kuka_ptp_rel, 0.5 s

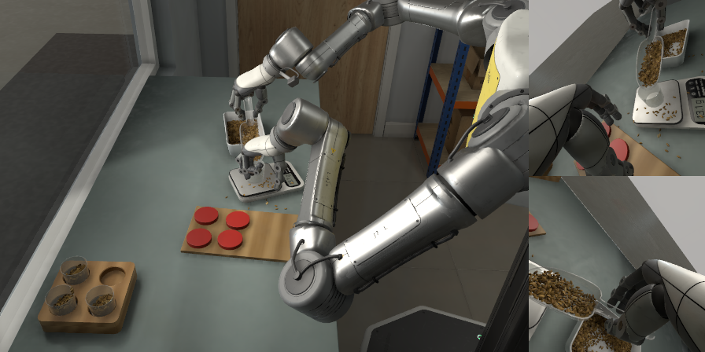R joints 67 56 -79 111 39 -60 55, 690 -166 149, 10 -17 -98, 90 44 1, 15, tips 16 35 134, 26 66 135, 7 66 135, -11 47 60. L joints 38 30 -52 126 20 -97 59, 558 62 123, 0 0 -100, -97 23 0, 66, tips 12 -10 134, 26 -92 136, 7 -92 135, -11 -44 71. Torso joints 725. Base. Camera 210 950 863, 29 -74 -61, -93 -36 0

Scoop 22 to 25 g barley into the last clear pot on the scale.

R: PTP_REL {A1 4.47, A2 -5.21, A3 -4.30, A4 4.04, A5 -8.59, A6 -16.23, A7 1.97}
R: GRIP(0.4)
L: GRIP(66.1)
